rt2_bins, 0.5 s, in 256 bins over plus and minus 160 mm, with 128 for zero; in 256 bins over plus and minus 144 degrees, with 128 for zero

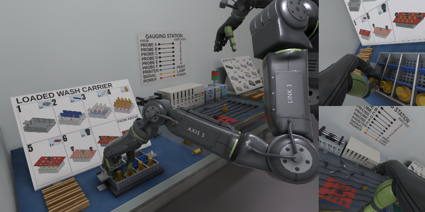R 424 51 363, 0 0 -100, 100 0 0, 96, tips 15 -12 123, 21 106 124, 4 106 125, -13 107 122, -28 104 102. L 189 618 50, 3 10 -99, -49 -86 -10, 6, tips 14 -37 124, 24 -56 125, 6 -60 126, -10 -43 56, -22 -42 51. Base. Camera -326 694 394, 89 -36 -29, -40 -92 -6

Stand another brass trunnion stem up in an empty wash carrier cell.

0 128 128 128 128 128 128 0 128 128 128 128 128 128 128 128 128 128 128 128 128 128 128 136 115 150 128 128 122 159 128 141 128 128 116 129 128 119 128 128 129 132 128 129 131 128 128 128
